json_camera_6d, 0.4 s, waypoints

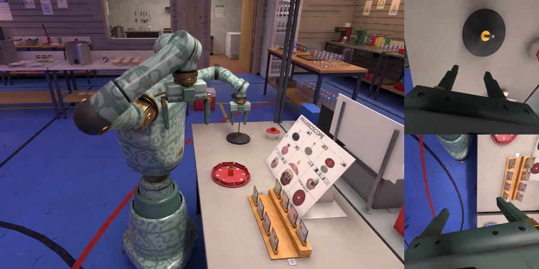R -45 -36 747, 1 90 44, 96 -13 25, 110. L 209 -68 1436, 0 90 43, 100 -3 7, 60. Base. Camera 715, 0 -90 -44
{"right": {"position": [-0.045, -0.036, 0.747], "rotation": [-0.284, -0.414, 0.865, 0.959, -0.134, 0.250], "gripper": 0.110}, "left": {"position": [0.209, -0.068, 1.436], "rotation": [-0.076, -0.432, 0.899, 0.997, -0.031, 0.070], "gripper": 0.060}, "base": [0.000, 0.000, 0.000]}

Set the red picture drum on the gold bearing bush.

{"right": {"position": [-0.044, -0.036, 0.747], "rotation": [-0.283, -0.415, 0.865, 0.959, -0.135, 0.250], "gripper": 0.110}, "left": {"position": [0.173, 0.016, 1.308], "rotation": [-0.076, -0.428, 0.901, 0.997, -0.027, 0.071], "gripper": 0.060}, "base": [0.000, 0.000, 0.000]}
